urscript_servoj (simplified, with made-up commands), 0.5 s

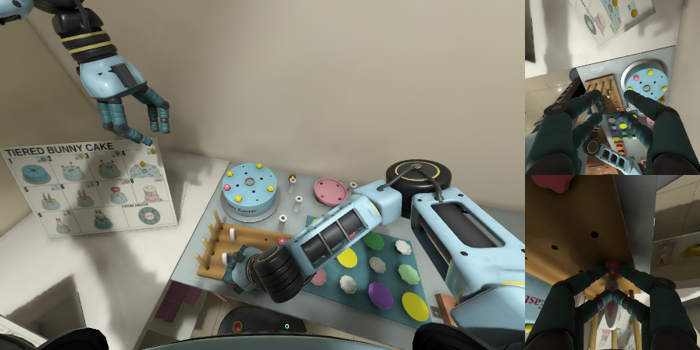R joints 78 19 -111 135 -144 67 157, 259 67 54, 25 43 -87, -87 49 0, 15, tips 19 -15 130, 19 16 130, -19 6 127, -19 -6 127. L joints 145 47 -126 92 -45 96 9, 443 233 362, -8 -16 -98, 89 -46 0, 29, tips 19 23 131, 19 -22 131, -19 -22 131, -19 23 131. Torso joints 682. Base. Camera 131 0 579, 66 -1 -75, -1 -100 0
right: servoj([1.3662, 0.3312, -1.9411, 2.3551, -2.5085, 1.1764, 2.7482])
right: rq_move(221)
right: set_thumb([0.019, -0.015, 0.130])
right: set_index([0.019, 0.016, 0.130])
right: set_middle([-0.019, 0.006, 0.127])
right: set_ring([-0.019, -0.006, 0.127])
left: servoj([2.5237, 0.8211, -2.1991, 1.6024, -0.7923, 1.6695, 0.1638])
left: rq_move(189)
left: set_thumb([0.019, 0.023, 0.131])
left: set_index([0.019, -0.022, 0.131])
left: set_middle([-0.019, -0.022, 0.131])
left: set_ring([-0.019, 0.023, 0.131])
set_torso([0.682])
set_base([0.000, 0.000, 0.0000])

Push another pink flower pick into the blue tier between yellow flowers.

right: servoj([1.3976, 0.3366, -1.8955, 2.3878, -2.4504, 1.2055, 2.7413])
right: rq_move(254)
right: set_thumb([0.019, -0.012, 0.129])
right: set_index([0.019, 0.008, 0.128])
right: set_middle([-0.019, 0.010, 0.128])
right: set_ring([-0.019, -0.010, 0.128])
left: servoj([2.5250, 0.8220, -2.1989, 1.6038, -0.7922, 1.6699, 0.1646])
left: rq_move(188)
left: set_index([0.019, -0.023, 0.132])
left: set_middle([-0.019, -0.023, 0.132])
